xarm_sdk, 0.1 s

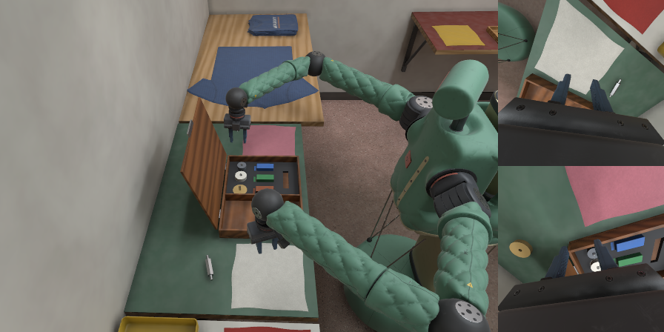R 833 -230 115, 1 9 -100, -100 8 0, 48. L 695 378 201, 0 0 -100, 94 34 0, 38. Base. Camera 689 1015 1189, 6 -71 -70, -100 -5 -3
right.set_servo_cartesian([833.1, -230.2, 114.7, -179.9, 5.0, -94.6])
right.set_gripper_position(374)
left.set_servo_cartesian([695.1, 377.8, 201.3, 179.9, 0.2, 109.7])
left.set_gripper_position(295)
base.move(0.0, 0.0, 0.0)

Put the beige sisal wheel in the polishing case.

right.set_servo_cartesian([852.7, -275.9, 112.6, -179.8, 9.1, -109.5])
left.set_servo_cartesian([695.2, 378.1, 201.2, 180.0, 0.2, 109.7])
base.move(-0.1, -0.1, 0.0)
